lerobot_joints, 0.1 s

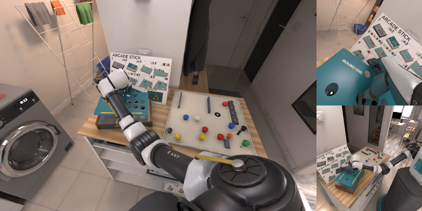R joints 48 -2 69 -20 -80 33, 669 -263 119, 8 4 -100, 83 -55 5, 74, tips 15 4 125, 21 92 125, 4 92 125, -13 92 121, -27 88 109. Torso joints 364. Base. Head -38 42. Camera 72 -55 611, 57 -46 -69, -61 -79 2
{"j1.pos": 47.7, "j2.pos": -2.1, "j3.pos": 69.2, "j4.pos": -20.1, "j5.pos": -79.6, "j6.pos": 33.4, "grip.pos": 77, "thumb_x.pos": 15.1, "thumb_y.pos": 3.6, "thumb_z.pos": 124.9, "index_x.pos": 20.7, "index_y.pos": 92.1, "index_z.pos": 125.3, "middle_x.pos": 3.8, "middle_y.pos": 92.3, "middle_z.pos": 125.2, "ring_x.pos": -13.3, "ring_y.pos": 92.5, "ring_z.pos": 121.5, "little_x.pos": -27.4, "little_y.pos": 88.3, "little_z.pos": 109.5, "t1.pos": 364.1, "forward.pos": 0.0, "left.pos": 0.0, "turn_left.pos": 0.0, "pan.pos": -37.9, "tilt.pos": 42.0}

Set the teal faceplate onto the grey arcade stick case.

{"j1.pos": 46.9, "j2.pos": -2.8, "j3.pos": 69.1, "j4.pos": -22.6, "j5.pos": -78.4, "j6.pos": 32.5, "grip.pos": 61, "thumb_x.pos": 15.5, "thumb_y.pos": 22.3, "thumb_z.pos": 124.1, "index_x.pos": 21.0, "index_y.pos": 82.5, "index_z.pos": 126.1, "middle_x.pos": 4.0, "middle_y.pos": 88.2, "middle_z.pos": 124.5, "ring_x.pos": -13.1, "ring_y.pos": 88.9, "ring_z.pos": 121.6, "little_x.pos": -27.9, "little_y.pos": 90.2, "little_z.pos": 108.5, "t1.pos": 364.1, "forward.pos": -0.1, "left.pos": -0.1, "turn_left.pos": 0.0, "pan.pos": -37.9, "tilt.pos": 42.0}
